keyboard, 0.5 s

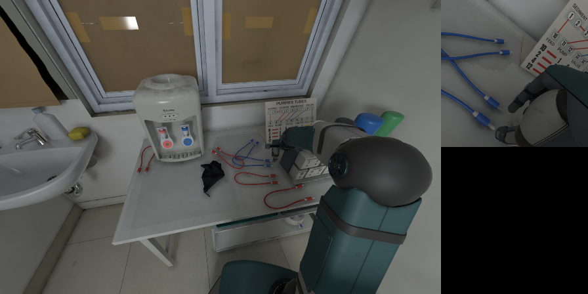R 281 554 543, 2 100 -6, 15 6 99, 14, tips 15 26 125, 16 67 126, 6 44 74. Base. Camera 1397, 0 66 75, 100 0 0

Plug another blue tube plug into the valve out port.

> a5 f19 w26 i2 q3 l2 x1
